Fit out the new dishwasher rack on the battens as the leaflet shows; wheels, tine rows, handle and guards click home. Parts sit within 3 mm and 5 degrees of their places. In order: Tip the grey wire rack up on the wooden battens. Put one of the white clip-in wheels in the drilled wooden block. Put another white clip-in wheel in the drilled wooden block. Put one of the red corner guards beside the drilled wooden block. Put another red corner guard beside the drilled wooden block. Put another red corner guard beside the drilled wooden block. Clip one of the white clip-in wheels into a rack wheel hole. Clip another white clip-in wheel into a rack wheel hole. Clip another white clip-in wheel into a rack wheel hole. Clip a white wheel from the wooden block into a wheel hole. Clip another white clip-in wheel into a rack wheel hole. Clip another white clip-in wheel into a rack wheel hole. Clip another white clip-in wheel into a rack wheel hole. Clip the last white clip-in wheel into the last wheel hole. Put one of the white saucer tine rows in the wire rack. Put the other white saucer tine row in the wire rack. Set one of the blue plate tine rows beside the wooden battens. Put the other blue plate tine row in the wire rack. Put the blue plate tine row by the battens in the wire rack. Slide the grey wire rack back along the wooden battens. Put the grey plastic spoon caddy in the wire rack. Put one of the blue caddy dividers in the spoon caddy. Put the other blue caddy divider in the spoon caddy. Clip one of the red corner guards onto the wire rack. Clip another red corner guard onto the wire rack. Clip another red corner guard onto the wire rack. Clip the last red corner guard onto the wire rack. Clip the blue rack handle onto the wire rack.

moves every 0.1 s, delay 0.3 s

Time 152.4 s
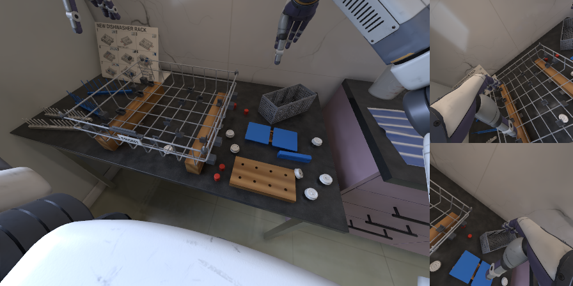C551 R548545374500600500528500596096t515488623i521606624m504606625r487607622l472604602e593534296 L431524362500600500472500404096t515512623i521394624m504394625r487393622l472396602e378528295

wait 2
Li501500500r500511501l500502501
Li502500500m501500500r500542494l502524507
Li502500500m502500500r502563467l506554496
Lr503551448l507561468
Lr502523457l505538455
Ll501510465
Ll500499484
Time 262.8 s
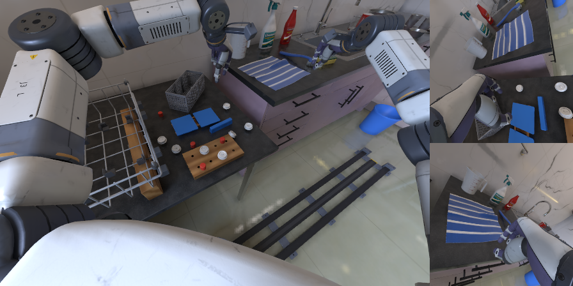C551 R603569409500595531501469595004t516532625i516561625m506543574r490540566l478539560e604551292 L506570387488599498459493409033t515486624i515419625m506457574r491460566l479461559e426528331

hold
L501501500
L505504498501501502500
L510508495503503504500
L518515491506506506500
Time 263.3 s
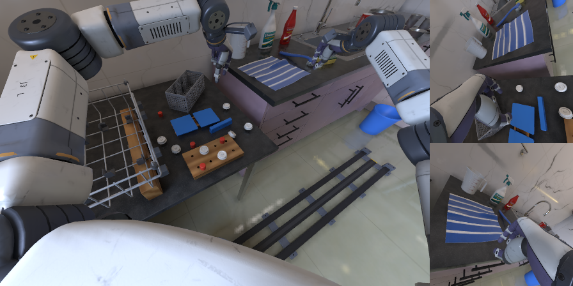C551 R603569409500595531501469595004t516532625i516561625m506543574r490540566l478539560e604551292 L506570387488599498459493409033t515486624i515419625m506457574r491460566l479461559e426528331

L525521488509508509500
L530525485510509511500
L531526484510509511500e532501505
L531527484510510511500e534501504
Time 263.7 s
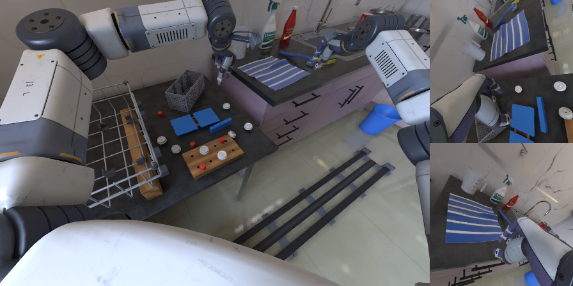C551 R603569409500595531501469595004t516532625i516561625m506543574r490540566l478539560e604551292 L510574385482598503455495411033t515486624i515419625m506457574r491460566l479461559e429529332

L531527484510510511500e536503503
L531528484510510511500e539506502
L531528485510510511500e540507500
L528527486510509511500
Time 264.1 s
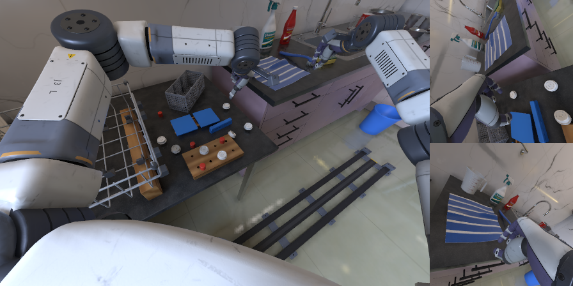C551 R603570409500595531501469595004t516532625i516561625m506543574r490540566l478539560e604551292 L520583380469593518446499416033t515486624i515419625m506457574r491460566l479461559e442529334

L524527488508507509500
L516526492506505506500
L508524496503503503500
L503518498
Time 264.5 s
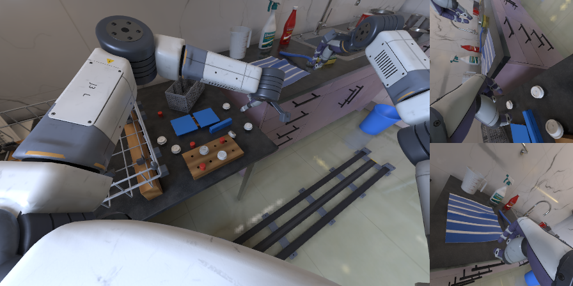C551 R603570409500595531501469595004t516532625i516561625m506543574r490540566l478539560e604551292 L535596374457582539433500426033t515486624i515419625m506457574r491460566l479461559e459532335

L501511499
L500505500
hold
hold
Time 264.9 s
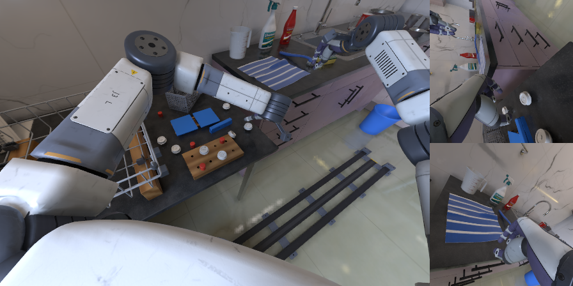C551 R603570409500595531501469595004t516532625i516561625m506543574r490540566l478539560e604551292 L539606371455577546429500430033t515486624i515419625m506457574r491460566l479461559e466538334

L499506500
L500512500e503505500
L500518500e504508500
L500522500e505510500
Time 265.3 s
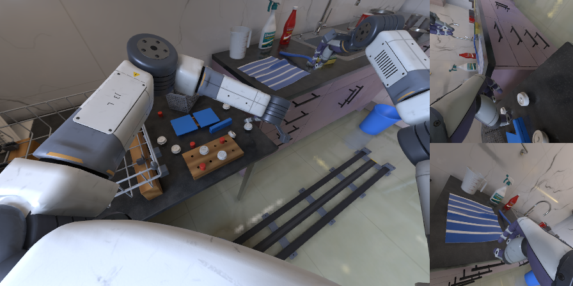C551 R603570409500595531501469595004t516532625i516561625m506543574r490540566l478539560e604551292 L539607371455577546429500430033t515486624i515419625m506457574r491460566l479461559e466539334

L500523500
L500519500
L500514500
L500509500
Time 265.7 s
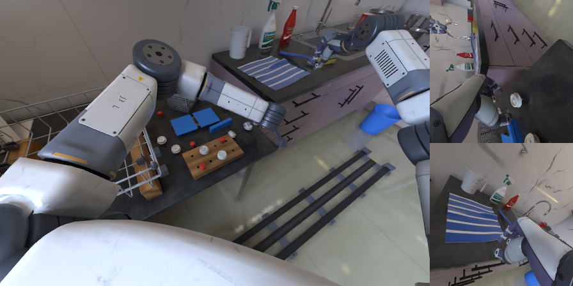C551 R603569409500595531501469595004t516532625i516561625m506543574r490540566l478539560e604551292 L539614372455577545429500429033t515486624i515419625m506457574r491460566l479461559e468542335

L500505500
hold
hold
Lt500494500i500505500
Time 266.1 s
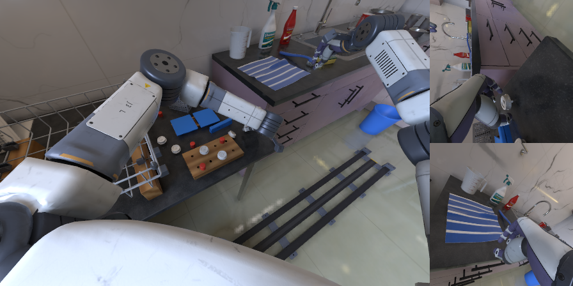C551 R603569409500595531501469595004t516532625i516561625m506543574r490540566l478539560e604551292 L539621371455577545429500430033t515486624i515419625m506457574r491460566l479461559e469546335

hold
Lt500494500i500505500
Lt500496500i500505500
Lt500497500i500505500
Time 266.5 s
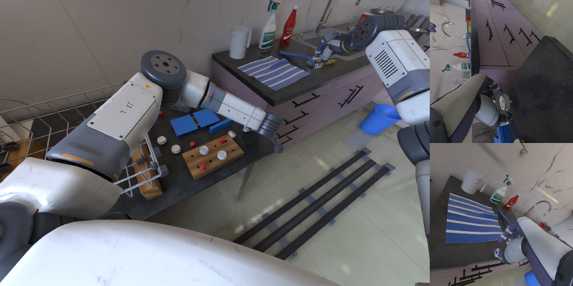C551 R603569409500595531501469595004t516532625i516561625m506543574r490540566l478539560e604551292 L539621372455577545429500430029t515484624i515422625m506457574r491460566l479461559e469546335

Lt500497500i500505500
Lt500497500i500505500
Lt500496500i500505500
Lt500496500i500505500
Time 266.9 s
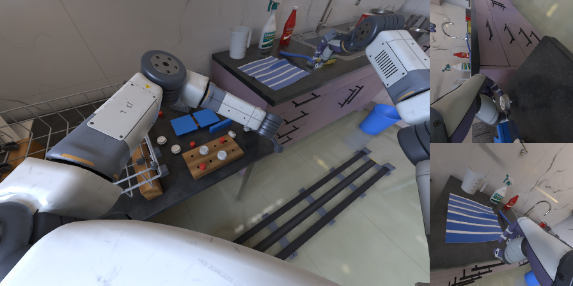C551 R603569409500595531501469595004t516532625i516561625m506543574r490540566l478539560e604551292 L539621372455577545429500430022t515479624i515427625m506457574r491460566l479461559e469546335

Lt500497499i500504499
Lt501492498i501509497m500500498r499499498l500500498
Lt501486497i502514496m500500497r500500497l501500497
Lt501486497m500500497r500500497
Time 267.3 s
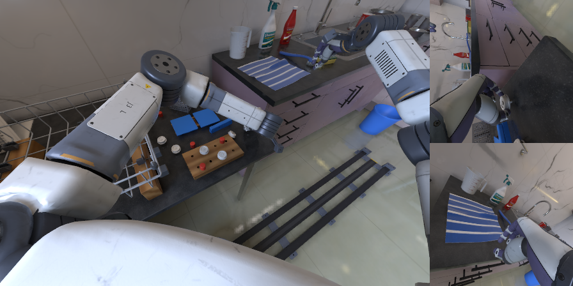C551 R603569409500595531501469595004t516532625i516561625m506543574r490540566l478539560e604551292 L539621372455577545429500430018t515477625i515431626m506457574r491460566l479461559e469546335

Lt501485497m500500497r500500497l501499497
Li501513497m500500497r500500497
Lm500500497r500500497l500500498
Lm500500497r500500497l500500498
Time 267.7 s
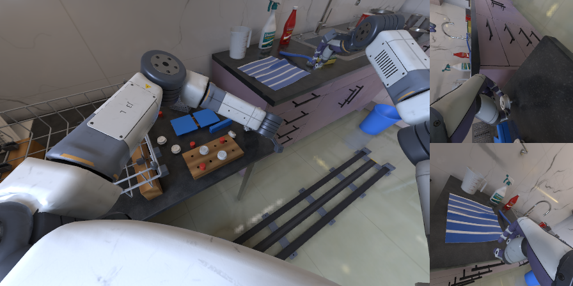C551 R603569409500595531501469595004t516532625i516561625m506543574r490540566l478539560e604551292 L539621372455577545429500430016t515476624i516433625m506457571r490460563l479461557e469546335

R500500499
R498500493499501500500 L500497500m500500497r500499498l500499498
R496501486497503501500 L500492500
R494501475494505501500 L499483500
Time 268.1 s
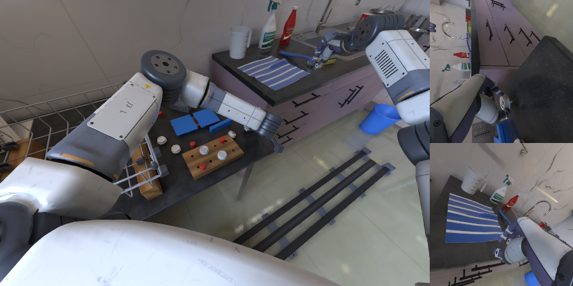C551 R603569409500595531501469595004t516532625i516561625m506543574r490540566l478539560e604551292 L539621372455577545429500430016t515476624i515432625m506457567r490460559l479460554e469546335

R492500465492507501500 L498475501500500499500m500499498r499499499l500499499
R490500460491508501500 L492468504499499496500e482481502
R490501461491508502500 L484464507496498493500e472476502
R492501470492506501500 L473463512494496490500m500499499r500499499
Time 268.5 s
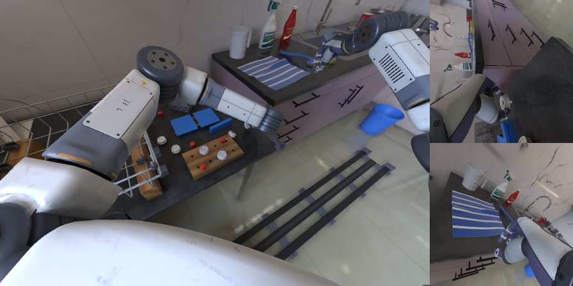C551 R601570401501597525507475596004t516532625i516561625m506543574r490540566l478539560e609552288 L539616372455577545429500430016t515476624i515432625m506457565r491459558l479459552e468544335

R495500481494503501500 L465465516492495487500
R497499491 L462465519491495485500
R499500497499501500500 L461466519491495485500
L461465518491495485500e445493491
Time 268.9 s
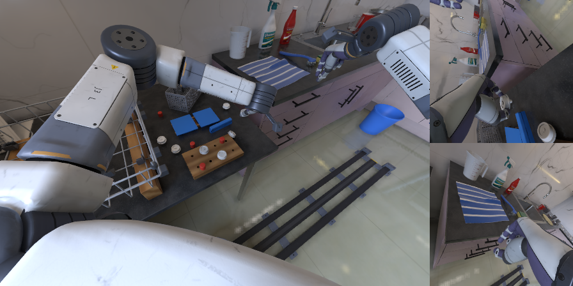C551 R598570387501599515517485597005t516532625i516561625m506543574r490540566l478539560e617552281 L533603374461583540431503427017t515476624i515432625m506456563r490458557l478458552e455535336

L462466517491495485500e450494488
L461466518491495484500e453498486
L461467519491495484500e457501485
L460467519491494485500e463502485
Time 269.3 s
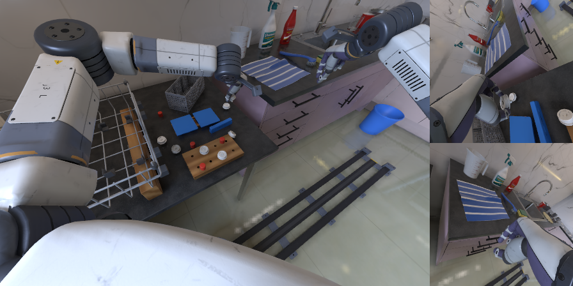C551 R597570384501599513518487597005t516532625i516561625m506543574r490540566l478539560e618552280 L515587382481595525439509421017t515476624i515432625m506455562r490458556l478458551e431532333

L461467518491494485500e469503486
L463468517491495485500e473502486
L466471515492496487500
L473478512494497490500
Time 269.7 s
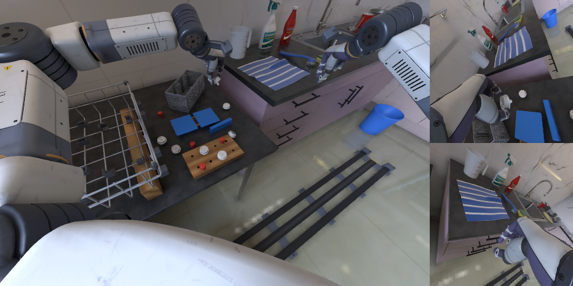C551 R597570384501599513518487598005t516532625i516561625m506543574r490540566l478539560e618552280 L500574389500599513447511416017t515476624i515432625m506455562r490458556l478458551e412532327

L483487508496498494500
L493494504498499497500
hold
L500500500
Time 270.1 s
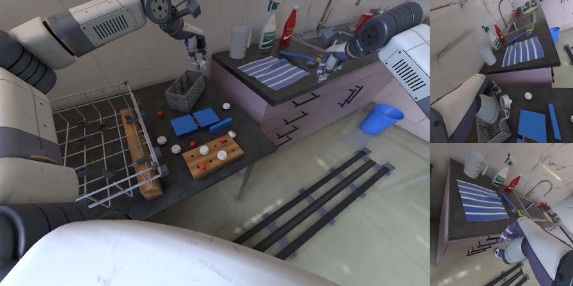C551 R597570384501599513518487598005t516532625i516561625m506543574r490540566l478539560e618552280 L486561395520598501455510411017t515476624i515432625m506455562r490458556l478458551e402533322

hold
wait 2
R499500500
hold
hold
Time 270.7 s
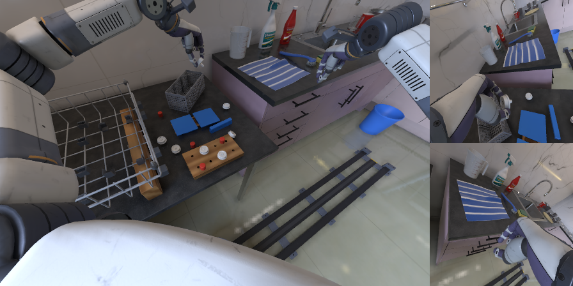C551 R597570384501599513518487598005t516532625i516561625m506543574r490540566l478539560e618552280 L485560396522598500456510411017t515476624i515432625m506455562r490458556l478458551e401534321

hold
B499500503
B498502510
B496505521
B493506532
B491509543
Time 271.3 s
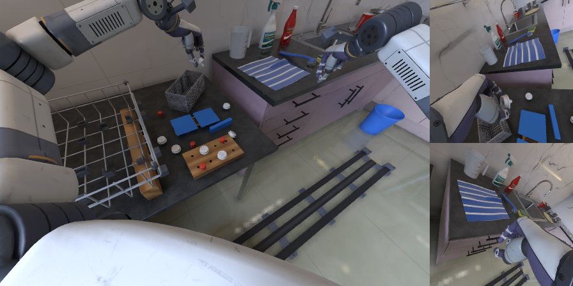C551 R597570384501599513518487598005t516532625i516561625m506543574r490540566l478539560e617552280 L485560396522598500456510411017t515476624i515432625m506455562r490458556l478458551e401534321

B490512552
B488514560
L499500500 B487515567
B488518572
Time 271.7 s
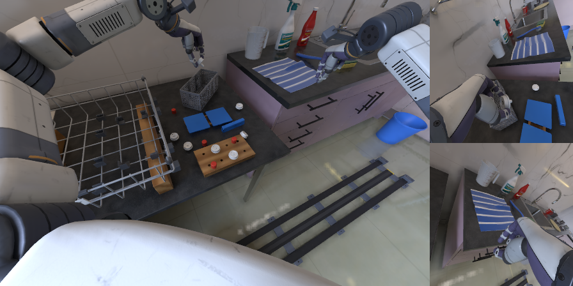C551 R597570384501599513518487598005t516532625i516561625m506543574r490540566l478539560e615552282 L485560396522598500456510411017t515476624i515432625m506455562r490458556l478458551e398534319

B489520575
B488520577
B489521578
B492522575
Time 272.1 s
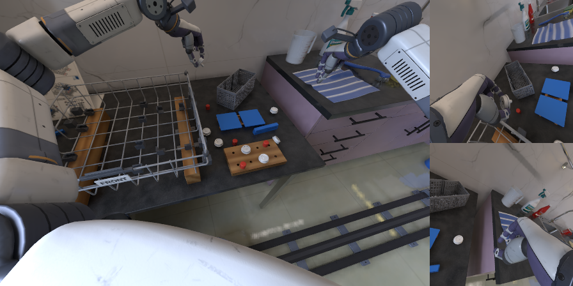C551 R597570385501599513518487598005t516532625i516561625m506543574r490540566l478539560e617552280 L485560396522598501456510411017t515476624i515432625m506455562r490458556l478458551e401534322

B493521573
B494519568
B497518562
B498516554
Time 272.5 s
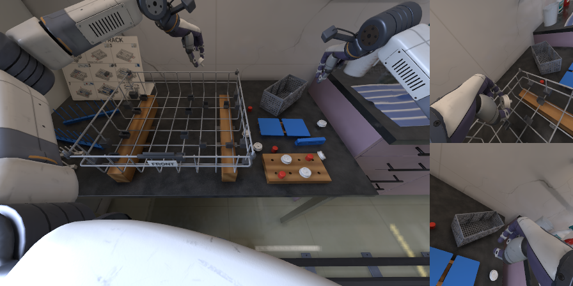C551 R597570385501599513518487598005t516532625i516561625m506543574r490540566l478539560e618552280 L485560396522598501456511411017t515476624i515432625m506455562r490458556l478458551e401534322

B498513545
B499509535
B500506524
B500504513
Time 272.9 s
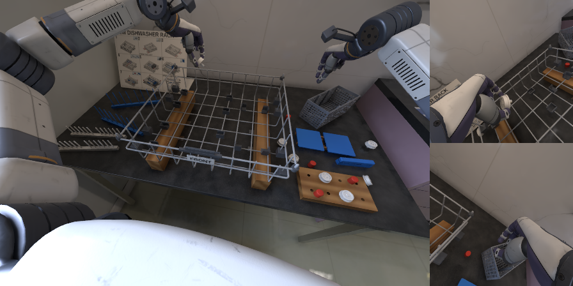C551 R597570384502599512518487598005t516532625i516561625m506543574r490540566l478539560e618552280 L485560396522598500456510411017t515476624i515432625m506455562r490458556l478458551e402534321

hold
hold
hold
hold
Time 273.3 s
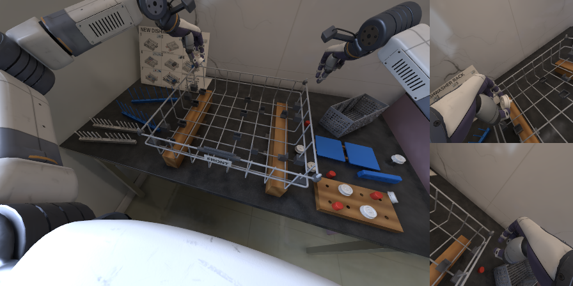C551 R597570384502599513518487598005t516532625i516561625m506543574r490540566l478539560e618552280 L485560396522598500456510411017t515476624i515432625m506455562r490458556l478458551e402534321

hold
hold
hold
hold
